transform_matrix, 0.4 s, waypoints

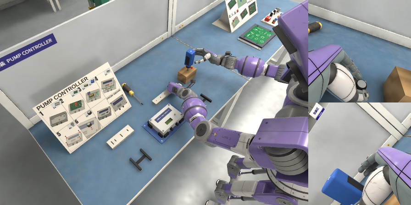R 583 -321 170, 64 77 -6, 77 -64 1, 75, tips 15 1 124, 21 92 125, 4 92 125, -12 92 122. L 610 -184 30, 23 -73 -64, -96 -28 -2, 12, tips 15 -28 124, 15 -67 125, 6 -43 74, -10 -40 66. Base. Camera 214 596 1006, 35 -48 -80, -82 -57 -2
right matrix: 0.032 0.770 0.637 0.583 0.051 -0.638 0.769 -0.321 0.998 0.008 -0.060 0.170; gripper: 0.075; thumb: 0.015 0.001 0.124; index: 0.021 0.092 0.125; middle: 0.004 0.092 0.125; ring: -0.012 0.092 0.122
left matrix: 0.165 -0.960 0.227 0.610 -0.620 -0.280 -0.732 -0.184 0.767 -0.020 -0.642 0.030; gripper: 0.012; thumb: 0.015 -0.028 0.124; index: 0.015 -0.067 0.125; middle: 0.006 -0.043 0.074; ring: -0.010 -0.040 0.066
base: 0.000 0.000 0.000

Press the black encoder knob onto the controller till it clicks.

right matrix: 0.108 0.839 0.533 0.518 0.196 -0.544 0.816 -0.346 0.975 0.016 -0.223 0.175; index: 0.021 0.091 0.125
left matrix: 0.165 -0.961 0.223 0.610 -0.617 -0.277 -0.737 -0.184 0.769 -0.016 -0.638 0.031; gripper: 0.000; thumb: 0.015 -0.033 0.123; index: 0.016 -0.061 0.124; middle: 0.006 -0.043 0.073; ring: -0.010 -0.040 0.065
